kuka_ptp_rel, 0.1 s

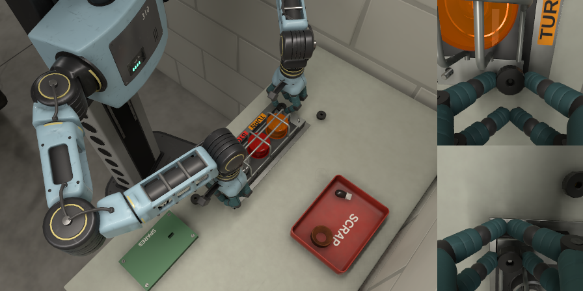R joints 79 56 -83 116 -97 90 73, 428 -204 48, 0 0 -100, -97 25 0, 0, tips 19 -10 128, 19 5 127, -19 18 130, -19 -18 131. L joints 90 35 -95 100 89 -85 49, 468 111 49, -1 0 -100, -97 26 1, 21, tips 19 19 131, 19 -19 131, -19 -7 128, -19 7 128. Torso joints 673. Base. Camera 596 -530 927, -24 44 -87, 91 40 -5

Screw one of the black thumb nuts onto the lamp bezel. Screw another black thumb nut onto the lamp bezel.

R: PTP_REL {A1 0.18, A2 -0.01, A3 -0.17, A4 -0.33, A5 0.04, A6 -0.10, A7 -6.50}
R: GRIP(19.1)
R: SET_thumb({thumb_x 0.0, thumb_y -5.2, thumb_z 1.0})
R: SET_index({index_x 0.0, index_y 8.2, index_z 1.0})
R: SET_middle({middle_x 0.0, middle_y 7.2, middle_z 1.0})
R: SET_ring({ring_x 0.0, ring_y -6.9, ring_z 2.0})
L: PTP_REL {A1 0.12, A2 0.27, A3 -0.01, A4 0.33, A5 0.41, A6 -0.01, A7 6.13}
L: GRIP(24.6)
L: SET_thumb({thumb_x 0.0, thumb_y 2.0, thumb_z -0.1})
L: SET_index({index_x 0.0, index_y -1.2, index_z 0.1})
L: SET_middle({middle_x 0.0, middle_y -1.8, middle_z 1.0})
L: SET_ring({ring_x 0.0, ring_y 2.8, ring_z 1.0})
